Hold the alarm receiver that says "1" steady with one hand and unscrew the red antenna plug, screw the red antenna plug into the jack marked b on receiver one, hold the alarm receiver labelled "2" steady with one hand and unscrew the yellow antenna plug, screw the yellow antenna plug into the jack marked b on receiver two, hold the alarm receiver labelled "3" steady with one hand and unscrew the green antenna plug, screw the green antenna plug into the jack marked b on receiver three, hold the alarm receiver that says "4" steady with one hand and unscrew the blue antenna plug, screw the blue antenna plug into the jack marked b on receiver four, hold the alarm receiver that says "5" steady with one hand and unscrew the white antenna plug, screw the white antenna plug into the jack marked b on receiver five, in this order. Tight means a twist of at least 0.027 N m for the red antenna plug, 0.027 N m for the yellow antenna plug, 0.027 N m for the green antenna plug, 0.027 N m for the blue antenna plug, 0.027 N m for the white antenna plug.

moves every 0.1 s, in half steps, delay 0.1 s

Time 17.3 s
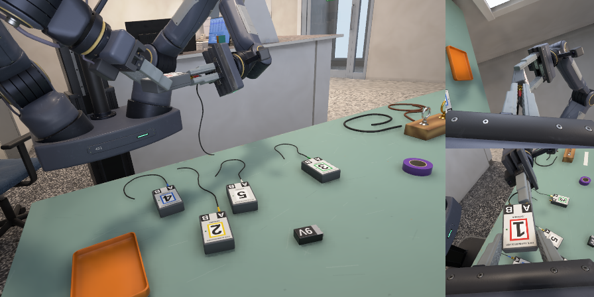C523 R467522386549566556575500434054e374457392 L481522396434500425485402513007e500464490

L498498504570500578500
L500498504558502564500
L500498502534502538500
hold
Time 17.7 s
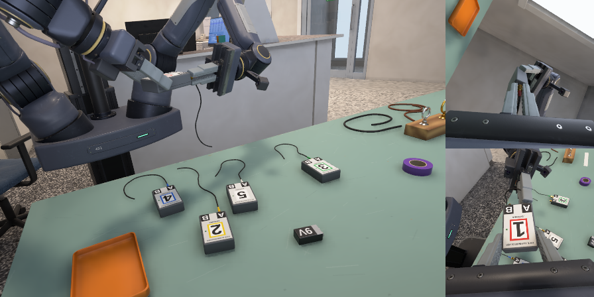C523 R467522387549566557575500434054e374457392 L481522396433500425536412468007e499464489

hold
L498500504500500500500
hold
hold
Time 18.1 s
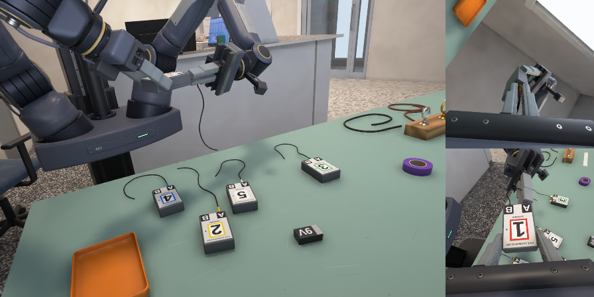C523 R467522386549566557575500434054e374457392 L481522396434500425538414466007e499464489

L500498502500500498510
L498498502500500498507
hold
hold
